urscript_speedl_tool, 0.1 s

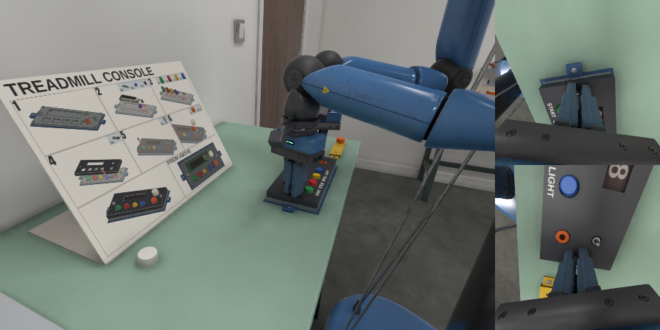R 192 289 729, 0 100 1, -100 0 4, 8. L 101 290 529, 0 100 0, -71 0 70, 8. Base. Camera 328, 1 41 91, 100 -2 0

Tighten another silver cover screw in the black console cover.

speedl(in_tool([0.000, 0.001, 0.000, 0.04, -0.02, 2.07]), a=5) # right
rq_move(255) # right
speedl(in_tool([0.000, 0.000, 0.000, 0.01, 0.02, 2.07]), a=5) # left
rq_move(255) # left
set_base([0.000, 0.000, 0.00])
